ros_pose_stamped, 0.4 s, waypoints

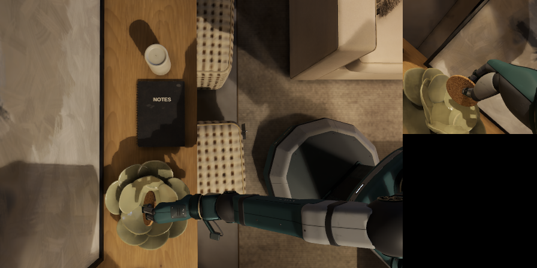R 531 558 854, 37 41 -83, 55 63 55, 1, tips 16 40 123, 21 58 125, 5 54 125. Camera 584 340 1762, 0 -3 -100, -71 -70 2
pose: {position: {x: 0.5307, y: 0.5579, z: 0.8537}, orientation: {x: 0.337, y: 0.896, z: 0.270, w: 0.103}}
gripper: {position: 0.0010}
thumb: {thumb_x: 0.0159, thumb_y: 0.0400, thumb_z: 0.1235}
index: {index_x: 0.0208, index_y: 0.0576, index_z: 0.1248}
middle: {middle_x: 0.0048, middle_y: 0.0544, middle_z: 0.1251}

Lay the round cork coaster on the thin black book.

pose: {position: {x: 0.5630, y: 0.5071, z: 0.9032}, orientation: {x: 0.375, y: 0.882, z: 0.262, w: 0.110}}
gripper: {position: 0.0000}
thumb: {thumb_x: 0.0167, thumb_y: 0.0514, thumb_z: 0.1193}
index: {index_x: 0.0209, index_y: 0.0512, index_z: 0.1225}
middle: {middle_x: 0.0049, middle_y: 0.0490, middle_z: 0.1227}
